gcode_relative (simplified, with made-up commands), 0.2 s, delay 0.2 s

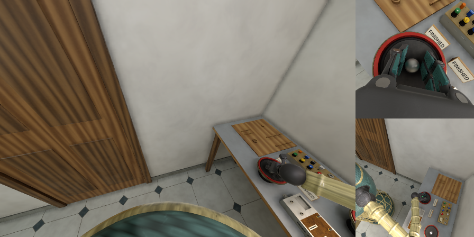R 611 -458 86, 59 -25 -77, -40 -92 -1, 43. Base. Camera 132 19 776, 74 18 -65, 24 -97 0

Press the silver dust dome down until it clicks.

G91 G1 X0.0 Y0.0 Z6.0
